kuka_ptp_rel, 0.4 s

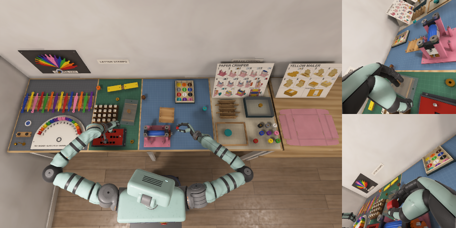R joints 38 82 -42 122 137 -7 46, 477 -160 225, 1 100 -2, 95 -1 -30, 12, tips 12 24 105, 20 50 105, 5 48 105. L joints 82 93 -71 116 113 -54 17, 486 263 202, 0 1 -100, -77 64 1, 38, tips 13 -14 104, 20 -64 105, 5 -64 105. Torso joints 218. Base. Camera 106 -101 1420, 37 -1 -93, -2 -100 0

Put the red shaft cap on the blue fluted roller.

R: PTP_REL {A1 -3.58, A2 -0.09, A3 3.84, A4 0.25, A5 1.00, A6 -1.34, A7 -0.87}
R: GRIP(0.0)
L: PTP_REL {A1 0.79, A2 0.04, A3 0.07, A4 1.39, A5 -1.17, A6 -0.63, A7 2.32}
L: GRIP(37.6)
SET_base({forward -0.7, left -0.1, turn_left -0.13})
